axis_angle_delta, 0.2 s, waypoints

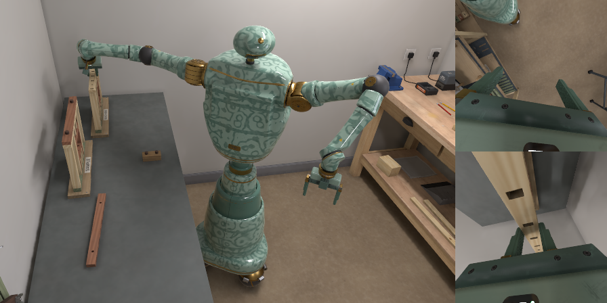R 3 -859 1116, -41 -29 -87, 58 -82 0, 31. L 310 422 1007, 0 0 -100, 1 100 0, 110. Base. Camera 1488 399 2021, -76 -25 -60, -35 93 7

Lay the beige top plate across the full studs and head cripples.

right position: 0.0 0.0 -0.5; rotation: -0.32 -0.09 -0.94 0.5; gripper: 2.1
left position: 0.0 0.0 0.0; rotation: -0.25 0.07 0.96 0.4
base: 0.0 0.0 0.0
